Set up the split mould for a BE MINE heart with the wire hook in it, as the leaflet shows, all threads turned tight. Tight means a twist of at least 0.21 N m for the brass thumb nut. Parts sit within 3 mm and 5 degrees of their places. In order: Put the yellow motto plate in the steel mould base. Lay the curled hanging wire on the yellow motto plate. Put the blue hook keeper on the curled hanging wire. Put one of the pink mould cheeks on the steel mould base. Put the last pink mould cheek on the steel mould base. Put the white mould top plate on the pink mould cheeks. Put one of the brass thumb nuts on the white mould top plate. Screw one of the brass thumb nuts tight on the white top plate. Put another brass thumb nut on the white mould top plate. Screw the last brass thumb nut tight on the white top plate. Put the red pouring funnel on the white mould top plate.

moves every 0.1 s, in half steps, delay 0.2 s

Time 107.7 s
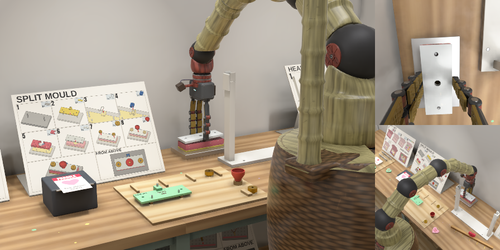C515 R506629719495600498547500412057e544501641

hold
R499498498500500500500
hold
R501496498
hold
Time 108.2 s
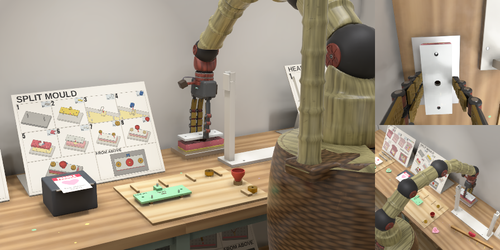C515 R506629719494600496547500412057e545502641

R501498498
R501500498
R499500498
R499500498
R501504498
R501508498
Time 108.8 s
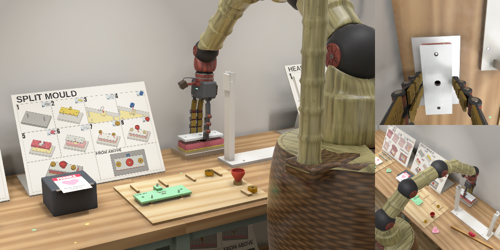C515 R506629719494600496547500412057e545502641

R501510498
R501496498500500500500
hold
hold
hold
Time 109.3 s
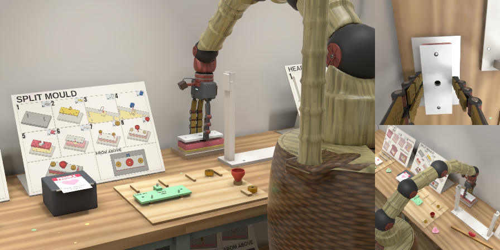C515 R506630719494600497547500412057e545503641

hold
hold
hold
R501498498
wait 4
R499498496
hold
hold
R501498496
R503498495
hold
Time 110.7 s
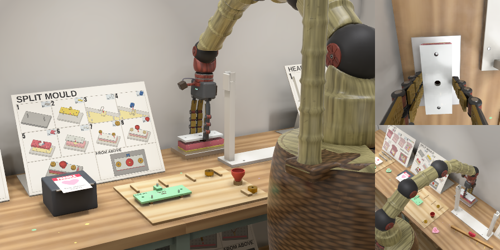C515 R506630719494600497547500412057e545502641

R503498497498500501500
hold
R502498501
hold
R500496500
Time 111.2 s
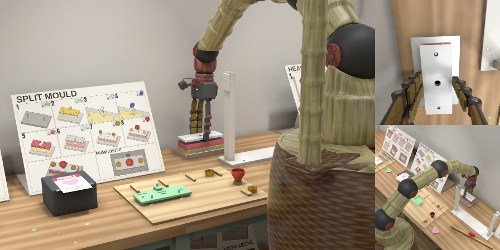C515 R506630719494600495548499412057e545503642

R498494499
R497494497
R499496496
R500498494
hold
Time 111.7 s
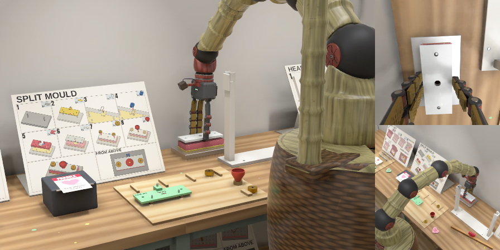C515 R506630719494600496547499412057e545503642

R503500495
hold
R504500499
R502498499
R501498502
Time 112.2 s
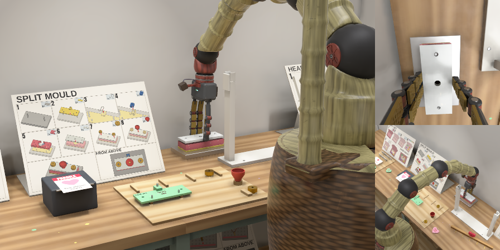C515 R506631719494600496547499412057e545503642

R498498501
R498498499
R497498497
hold
R499498496
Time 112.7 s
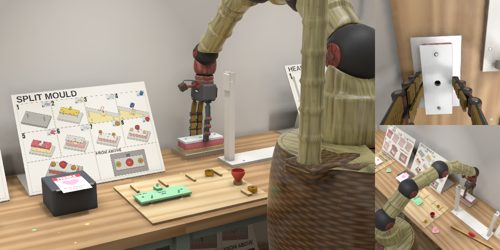C515 R506631719494600496547499412057e544504642

R501498496
hold
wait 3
R501496498499500502500
R501498498
R501502498
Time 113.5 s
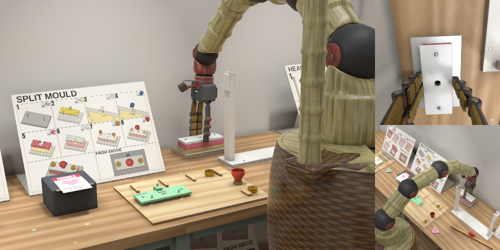C515 R506632719494600496548499412057e545504642

R501504498
R501496498500500500500
hold
hold
hold
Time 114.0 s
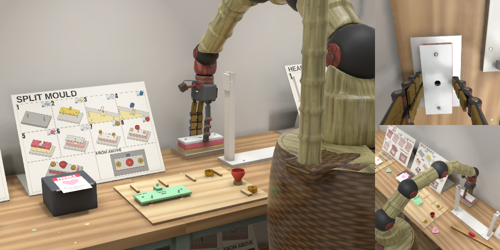C515 R506632719494600496548500412057e545504642

hold
hold
R501496498500500500512
R501496498498500501500
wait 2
R501498498
hold
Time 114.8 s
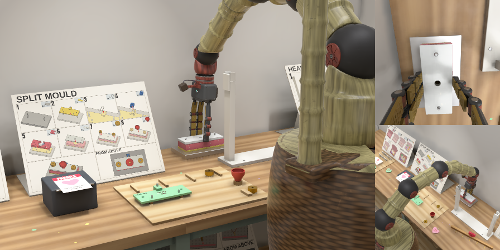C515 R506631719494600495548499412058e545504642

hold
hold
R501482498
R501466496
R497446490500498500500
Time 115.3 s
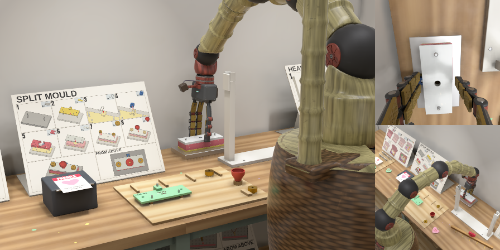C515 R506631719493600495547499412069e545504642

R495438476500492500500
R490444466502470499500
R488458453502446499500
R487472450501432498500
R486476454502428499500
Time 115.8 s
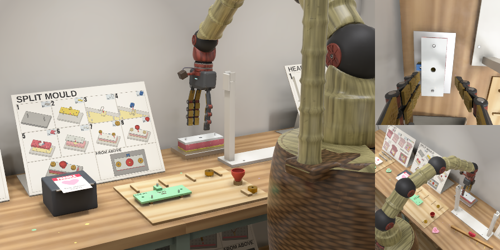C515 R504619713494600495564500423069e545492636

R488482453500428500500
R492484454500428500500
R494484458502428499500
R494486458502428499500
R495488457502428499500
